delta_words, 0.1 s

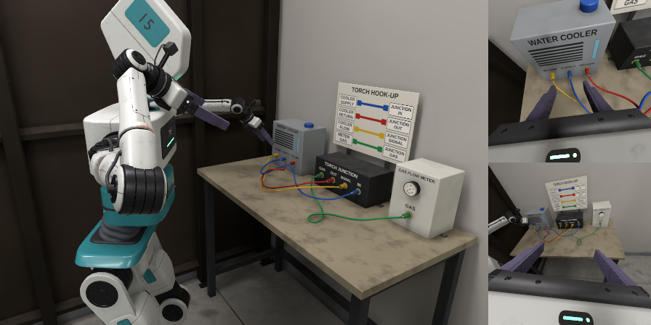R -88 185 949, 62 50 61, 54 29 -79, 128. L 120 473 1721, 57 74 35, 51 1 -86, 68. Base. Camera 1470, 0 33 95, 100 -1 0

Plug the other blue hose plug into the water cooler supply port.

R right 0 tipaway 0 L left 16 up 20 near 9 tipaway 0 open 2 B500500500
